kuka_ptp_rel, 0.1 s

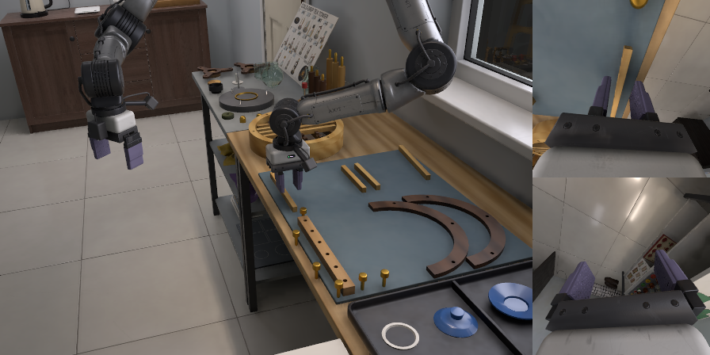R joints 45 14 -59 71 44 -89 45, 558 -85 198, 0 0 -100, 0 100 0, 94. L joints 15 38 -71 105 27 -75 -64, 269 166 61, 0 0 -100, 77 -64 0, 32. Torso joints 549. Base. Camera 1213 772 669, -72 -51 -46, -56 83 -4

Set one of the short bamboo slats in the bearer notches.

R: PTP_REL {A1 0.03, A2 -0.03, A3 0.00, A4 -0.05, A5 0.00, A6 0.01, A7 -0.02}
L: PTP_REL {A1 -0.14, A2 -0.61, A3 -0.16, A4 -1.69, A5 -0.24, A6 1.11, A7 -0.36}
